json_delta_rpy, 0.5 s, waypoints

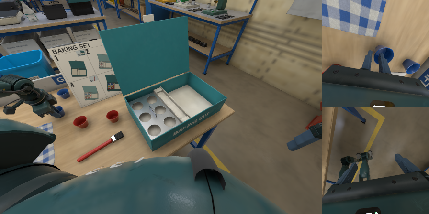R 321 -329 204, 1 0 -100, 0 -100 0, 110. L 312 613 38, 14 15 -98, 63 75 20, 19. Base. Head 16 49. Camera 104 22 500, 63 18 -75, 28 -96 0

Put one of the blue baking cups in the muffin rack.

{"left": {"position": {"x": 0.0, "y": -0.1, "z": 0.1}, "grip": 0.14}}
